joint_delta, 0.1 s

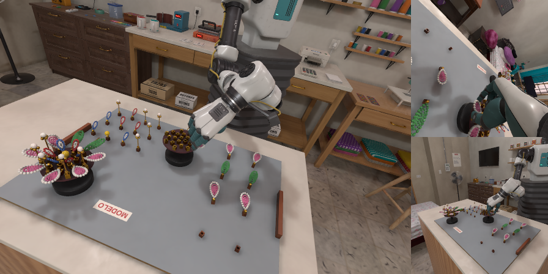R joints 22 12 85 -29 -100 42, 447 -428 109, -32 -15 -94, 49 -87 -3, 13, tips 15 27 124, 15 65 125, 6 44 71, -10 41 63, -21 40 57. Torso joints 459. Base. Camera 852 -617 475, -71 36 -60, 33 93 16

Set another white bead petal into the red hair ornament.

R500500500500500500499t500499500i500501500m500500500r500500500l500500500 B500500500
